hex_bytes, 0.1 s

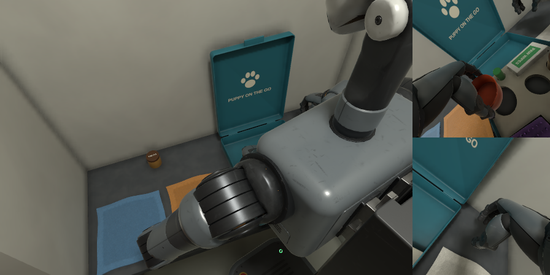R 358 810 775, 0 100 0, -31 0 95, 44, tips 17 17 124, 26 77 125, 6 77 125, -13 40 67. L 105 790 518, -1 100 0, 19 0 -98, 86, tips 17 4 124, 28 -98 124, 6 -100 125, -14 -43 56. Base. Camera 930, -7 76 64, 100 9 0

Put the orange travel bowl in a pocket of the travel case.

80080080080080080089980080080080080080080080080080080080082D80385F80080080041D800800800800800800800800800800800800800800800
